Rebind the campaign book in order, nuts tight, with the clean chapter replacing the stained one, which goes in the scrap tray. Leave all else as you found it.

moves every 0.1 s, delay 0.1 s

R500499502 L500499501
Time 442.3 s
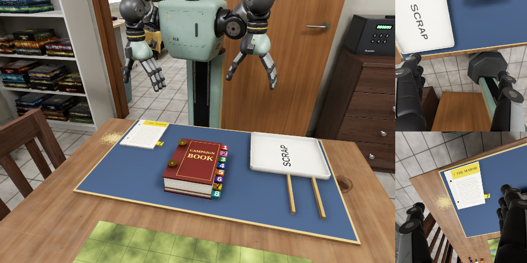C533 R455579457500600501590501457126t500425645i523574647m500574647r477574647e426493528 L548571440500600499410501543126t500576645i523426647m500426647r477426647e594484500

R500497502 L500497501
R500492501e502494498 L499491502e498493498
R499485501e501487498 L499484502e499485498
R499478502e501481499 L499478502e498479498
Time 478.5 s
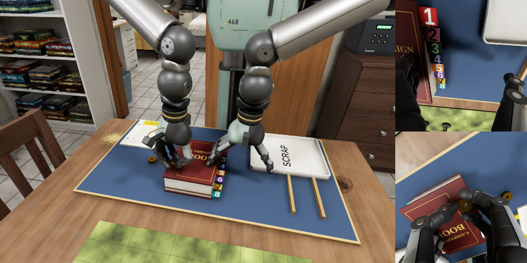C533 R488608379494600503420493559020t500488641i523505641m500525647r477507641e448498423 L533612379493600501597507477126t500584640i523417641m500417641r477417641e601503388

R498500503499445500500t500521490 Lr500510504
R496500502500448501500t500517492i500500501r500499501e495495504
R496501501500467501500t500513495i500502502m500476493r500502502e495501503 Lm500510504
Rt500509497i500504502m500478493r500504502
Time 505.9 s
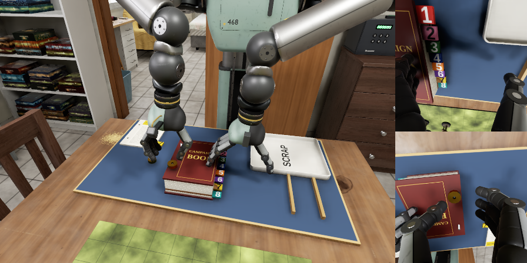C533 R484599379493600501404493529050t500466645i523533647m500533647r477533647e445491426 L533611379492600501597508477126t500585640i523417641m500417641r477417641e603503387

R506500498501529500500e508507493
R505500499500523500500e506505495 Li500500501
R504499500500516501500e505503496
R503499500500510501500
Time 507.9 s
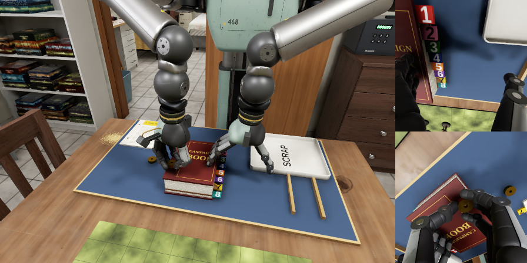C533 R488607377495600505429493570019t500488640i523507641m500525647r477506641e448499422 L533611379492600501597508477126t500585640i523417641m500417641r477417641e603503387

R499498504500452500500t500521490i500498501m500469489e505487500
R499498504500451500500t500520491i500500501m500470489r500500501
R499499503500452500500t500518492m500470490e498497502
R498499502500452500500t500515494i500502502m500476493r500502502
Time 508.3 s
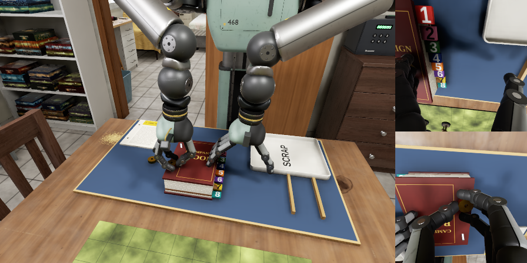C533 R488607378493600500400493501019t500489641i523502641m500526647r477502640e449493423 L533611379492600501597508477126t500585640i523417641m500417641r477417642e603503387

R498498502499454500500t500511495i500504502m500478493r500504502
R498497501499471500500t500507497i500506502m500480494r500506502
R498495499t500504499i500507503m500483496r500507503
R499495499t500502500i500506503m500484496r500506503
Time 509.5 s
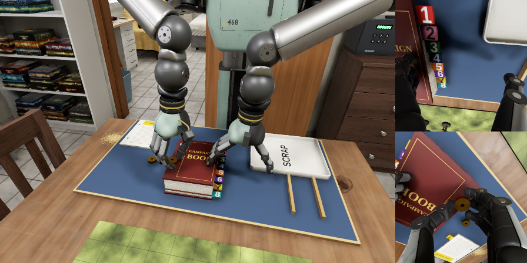C533 R487603378495600496418493444022t500482645i523514645m500521647r477513646e447489426 L533611379492600501597508477126t500585640i523417641m500417641r477417641e603503387

R469494510500516500500t500510496i500498499m500488496r500498499
R457502513501522501500t500511496r500498499 Li500501500m500501500r500501500
R457508514501522501500t500511496i500498500m500486496r500498500e471518519
R464513512500519500500t500511496i500498500r500498500e474523517
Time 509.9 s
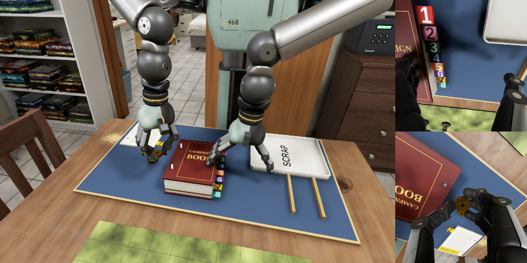C533 R474600382494600498407493463021t500483644i523512645m500521647r477512645e438488433 L533611379492600501597508477126t500585640i523417641m500417641r477417642e603503387

R478523507500511500500
R493531503t500509497
R500534501500500501500t500507498i500501500m500487496
R501532501t500505499i500502501r500502501 Li500499500
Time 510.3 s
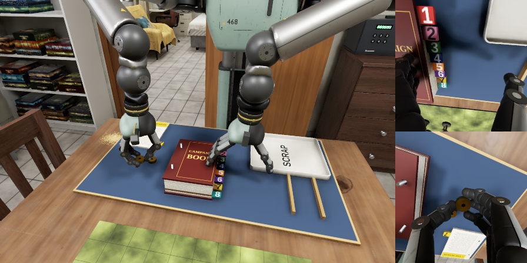C533 R463610386494600499402494481021t500484644i523511645m500522648r477510645e431498437 L533611379492600501597508477126t500585640i523418641m500417641r477417641e603503387

R501525501t500504499i500503501m500488497e502520495
R501516501t500503499m500489497r500503501e501519497
R501507501t500503499i500502501m500491498e500511499
Rt500503499i500502501m500492498r500503501e501505499 Li500501500
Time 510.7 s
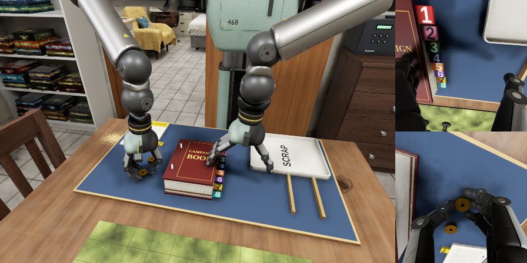C533 R464622386493600499402493480022t500482645i523513645m500521648r477512646e432506434 L533611379492600501597508477126t500585640i523417641m500417641r477417641e603503387

Rt500502499
hold
Rm500494499 Lt500502499i500498499m500498499r500498499
Rt500501500m500498500r500499500 Lt500504497i500496497m500496497r500496497
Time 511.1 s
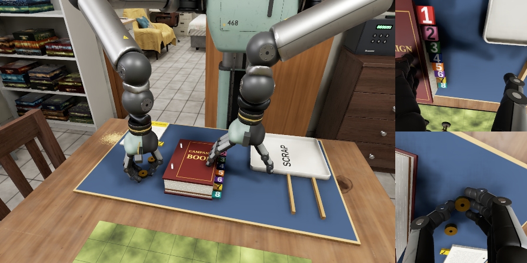C533 R464622386493600499402493481022t500482645i523514646m500521648r477514646e431507435 L533611379492600501597508477126t500585640i523417641m500417641r477417641e603503387

R501499501t500500501m500501500 Lm500495497
Rt500499500r500501500 Lm500497498
R501497501i500501500m500500499
R501492501t500498500i500502500m500500499r500502500
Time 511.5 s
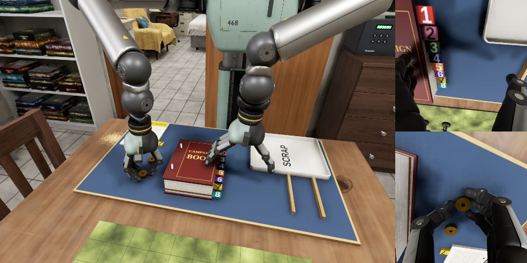C533 R464622386493600499402493480024t500481645i523514646m500523648r477514646e431507435 L533611379492600501597508477126t500588637i523414638m500413639r477414638e603503387

R501484500t500496500i500504500m500503500r500504500 L501498501
R501473500t500493500i500508500m500506500r500509500 L501491501
R501463500500501500500t500491500i500511500m500508499r500511500 L500484501
R501457493500503500500t500489500i500513500m500509499r500513500 L493476504
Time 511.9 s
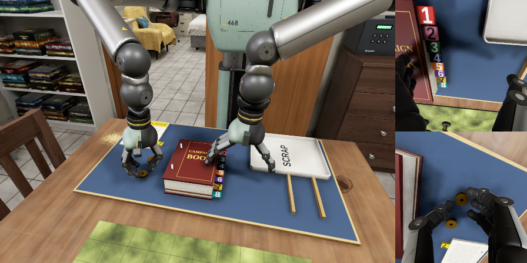C533 R463616385493600499402493480030t500478645i523518646m500525648r477518646e430503436 L533610379492600501597508477126t500588637i523413638m500413638r477413638e603503388

R501459483500507499500t500488500i500513500m500509499r500512500 L482473507500500499500
R501474467500514498500t500488500i500512500m500510500r500512500 L465482511500499498500e461491506
R500490454500519498500t500488500i500512500m500511500r500512500 L451495515500499497500e444500510
R500498452500520498500t500488500i500512500m500511500r500512500 L449501516499499497500e441505514
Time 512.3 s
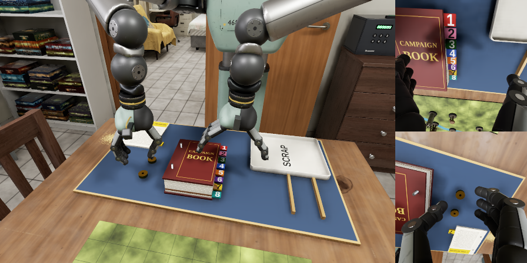C533 R464600377495600499400495492053t500465645i523533646m500536647r477533647e432496435 L524600381493600501597507478126t500588637i523413638m500413638r477413638e595497389

R500499459500517498500t500487500i500512500m500512500r500512500 L457502514499499497500
R502497471500512499500t500487500i500512500m500512500r500512500 L469499512
R502498483499508499500t500487500i500512500m500512500r500512500 L482499508
R502498492499504500500t500488500i500511500m500511500r500512500 L493499504
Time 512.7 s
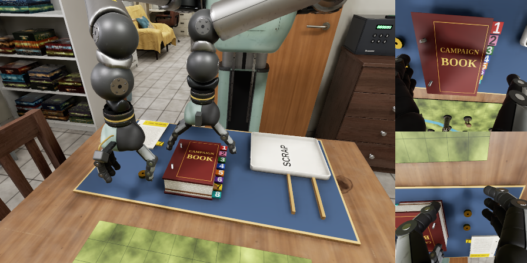C533 R463600359498600501402498517081t500451645i523548647m500550647r477547647e444500425 L505601387498600500598502479126t500588637i523413638m500413638r477413638e574499395

Rt500488500i500511500m500511500r500512500 L499499502500500500500
Rt500488500i500511500m500511500r500511500
Rt500488500i500512500m500511500r500511500
Rt500490500i500511499m500509499r500511499
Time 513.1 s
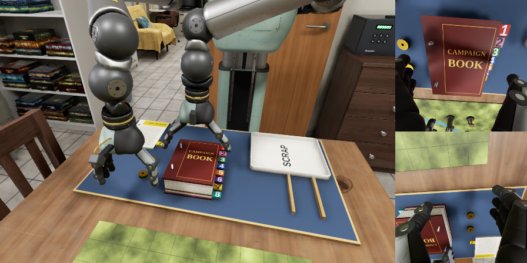C533 R464600357498600501402498521109t500438646i523562647m500565647r477562647e446500424 L503601388498600500598502479126t500588637i523413638m500413638r477413638e572500396

Rt500491500i500508500r500508500
Rt500491498i500507499m500505499r500507499
Rt500486493i500513495m500512495r500512495
Rt500478486i500520488m500521488r500520488
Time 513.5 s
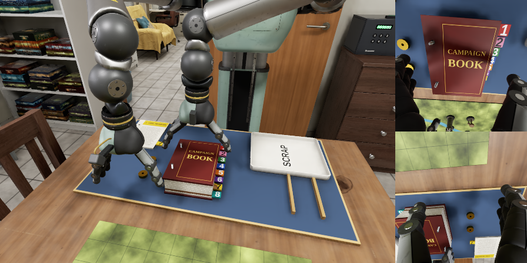C533 R464600357498600501402498521126t500425645i523575646m500574646r477575646e446500424 L503601388498600500598502479126t500588637i523413638m500413638r477413638e572500396

Rt500476481i500523484m500524484r500524484
Rt500481484i500518486m500519486r500519486
Ri500511492
hold
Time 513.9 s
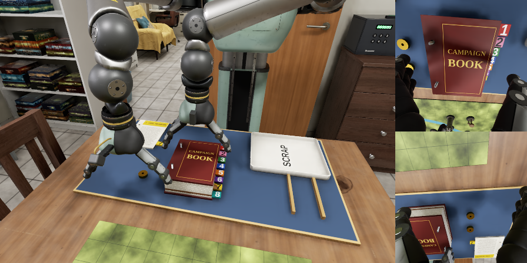C533 R463600357498600501402498521126t500404630i523598632m500598632r477598632e446500424 L503601388498600500598502479126t500588637i523413638m500413638r477413638e572500396

Rm500501499
Rt500499500i500499501m500499501r500499501 Lt500501500i500499500m500501501r500499500
Rt500504504i500494503m500495503r500495503 L498502498t500497502i500503502m500505503r500503502
Rt500508507i500491505m500491505r500491505 L495507495500499501500t500493505i500506505m500508506r500506505
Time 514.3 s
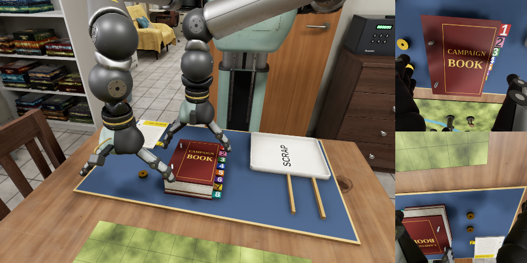C533 R463600357498600501402498521126t500398625i523603629m500602629r477602629e446500424 L503601388498600500598502479126t500589637i523413638m500413638r477413638e572500396

Rt500511509i500489506m500489507r500489507 L496515497t500490506i500510506m500511506r500510506
Rt500511509i500494503m500494503r500494503 L499523499t500489507i500511507m500512506r500511507
Rt500504504i500495504m500495504r500495504 L500522500t500488505i500512505m500512504r500512505
Rt500504503i500495503m500496503r500496503 L501516501t500489503i500512503m500511502r500512503
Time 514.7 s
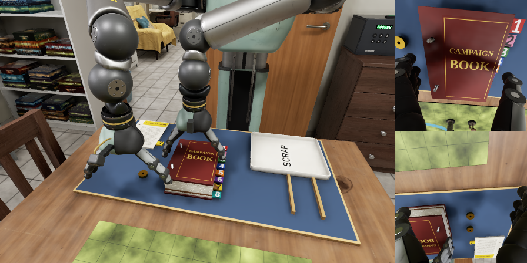C533 R463600357498600501402498521126t500407633i523592635m500591635r477591635e446500424 L501608386497600500598503480126t500581642i523421644m500423645r477421644e569505397

Ri500498501m500498501r500498501 L501508501t500494501i500511501m500501501r500511501
Rt500501501m500499501r500499501 L502505501t500500501i500502501m500503501r500501501
Rt500501501m500499501r500499501 Lt500492504i500503503m500506503r500503503
Rt500506503i500498501m500496502r500496502 L502502501t500485506i500507504m500509503r500507504
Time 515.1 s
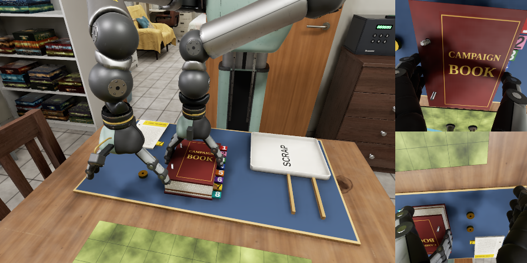C533 R464600357498600501402498521126t500410636i523588637m500588638r477588638e446500424 L500612386497600500598503480126t500579642i523428645m500427646r477428645e568508397

Rt500501500i500499501m500499500r500499500 L501501501t500484506
Rt500500501i500499502 L500501501t500481507i500512502m500513502r500512502
Rt500498499 L500497502
Ri500499501r500501500 L501491501i500510502m500511502r500510502
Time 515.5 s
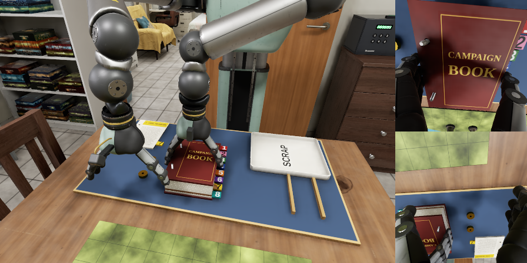C533 R464600357498600501402498521126t500412637i523588638m500587638r477586638e446500424 L500612386497600500598503480126t500579643i523428647m500428646r477428647e568508397

Rm500500501 L501484501r500508502
L502477501
L506476499e507485498
L512478495e510484497
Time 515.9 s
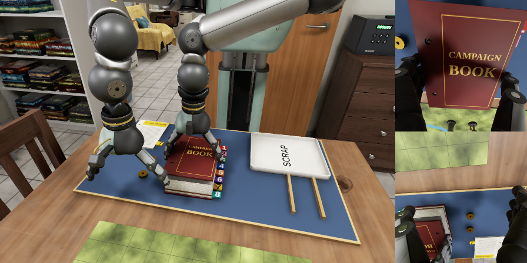C533 R463600357498600501402498521126t500411637i523587639m500587638r477588638e446500424 L500606386497600500598503480126t500579643i523429646m500429646r477429646e569504397

L526485488e523489491
L542493481e537492486
L552498476e543494486
L556499474e547494488
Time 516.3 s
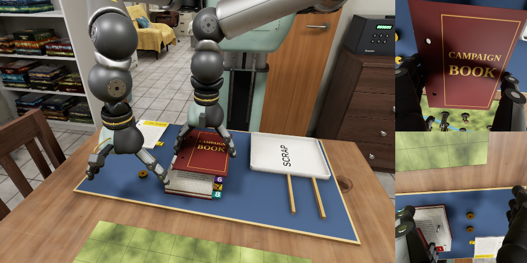C533 R463600357498600501402498521126t500411637i523587639m500587639r477587638e446500424 L511600381497600500598503480126t500579643i523429646m500429646r477429646e580498393

R505499504 L556499474e546496491
R509499508 L555498474e545496494
R517499514 L555498474e543496497
R526500520 L555499474e541495500
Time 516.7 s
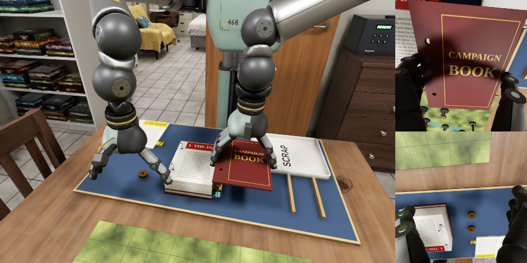C533 R465600358498600501402498521126t500411637i523587639m500587639r477587638e445500424 L532600370497600500598503480126t500579643i523429646m500429646r477429646e601496389

R535500526 L556499474
R542500531 L555498474500501500500
R544501533 L555498474
R544501533 L555499474
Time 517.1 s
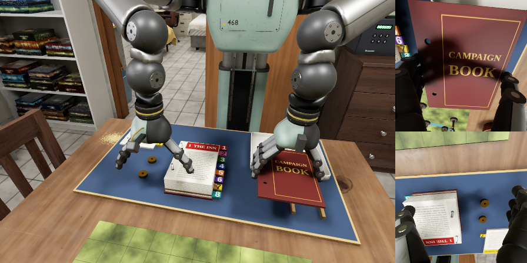C533 R480600369498600500402498521126t500411637i523587639m500587639r477587638e443500426 L559600357497600500598503479126t500579643i523429646m500429646r477429646e620494389

R541501531 L554498473
R536501527e510498493 L554498473
R526501520e513490493 L550498476e522507505
R517500513e511490495 L544499479e517508504
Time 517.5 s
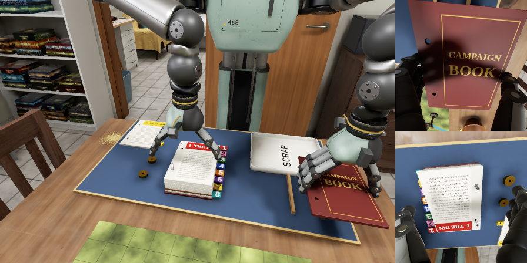C533 R498601382498600500402498521126t500411636i523587639m500587639r477587638e446500424 L584600345497600500598503479126t500579643i523429646m500429646r477429646e633494392

R509500508 L534499484e510508502
R502499503 L521498490e507509501
L510499496
hold
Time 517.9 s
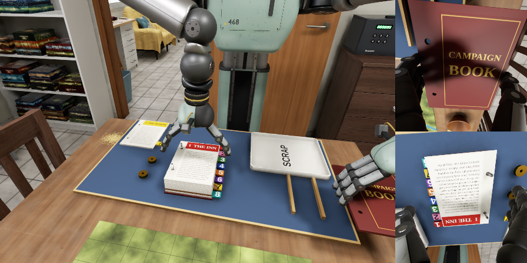C533 R503601385497600500402497521126t500411636i523587639m500587639r477587638e449497422 L598600337497600500598503479126t500579643i523429646m500429646r477429646e640498393

hold
L499498501
hold
hold
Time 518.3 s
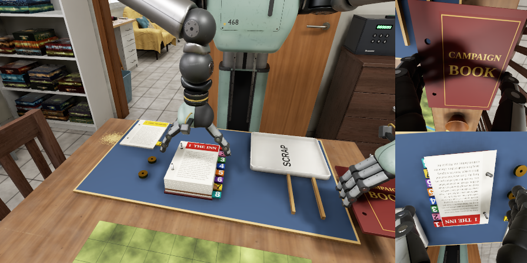C533 R502601385498600501402498521126t500411636i523587639m500587639r477587638e448497422 L600600337497600500598503479126t500579643i523429646m500429646r477429646e640498393

Lt500479507i500508502r500508502
L498498502
R499499501
hold
hold
